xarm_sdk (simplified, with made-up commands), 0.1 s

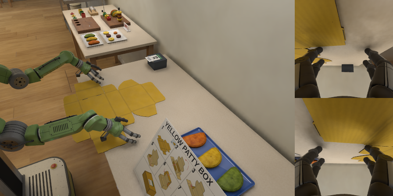R 640 -270 828, 70 8 -70, -14 99 -2, 108, tips 18 -63 147, 18 61 147, -18 63 147, -18 -63 146. L 638 303 826, 70 -11 -71, 16 99 0, 107, tips 18 61 147, 18 -62 147, -18 -62 147, -18 62 147. Base. Camera 428 -913 1618, 33 69 -65, 90 -44 0
right.set_servo_cartesian([640.1, -269.6, 827.7, -178.2, 45.1, -170.9])
right.set_gripper_position(728)
right.move_thumb(18.2, -62.9, 146.6)
right.move_index(18.4, 61.1, 147.0)
right.move_middle(-18.4, 62.5, 146.8)
right.move_ring(-18.4, -63.0, 146.5)
left.set_servo_cartesian([637.7, 302.7, 825.8, -179.8, 45.2, 171.2])
left.set_gripper_position(721)
left.move_thumb(17.8, 61.2, 147.4)
left.move_index(18.4, -61.8, 146.6)
left.move_middle(-18.4, -62.3, 146.6)
left.move_ring(-18.4, 62.5, 146.8)
base.move(0.0, 0.0, 0.0)

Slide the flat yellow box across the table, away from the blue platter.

right.set_servo_cartesian([639.9, -262.1, 821.8, -177.3, 44.7, -170.2])
right.set_gripper_position(786)
right.move_thumb(18.9, -62.4, 146.3)
right.move_index(18.4, 69.3, 145.0)
right.move_middle(-18.4, 62.9, 146.7)
right.move_ring(-18.4, -63.3, 146.4)
left.set_servo_cartesian([636.5, 309.3, 820.1, -180.0, 44.7, 171.0])
left.set_gripper_position(711)
left.move_thumb(19.1, 63.6, 147.1)
left.move_index(18.4, -56.7, 148.0)
left.move_middle(-18.4, -62.7, 146.5)
left.move_ring(-18.4, 62.6, 146.7)
base.move(0.1, 0.1, 0.0)
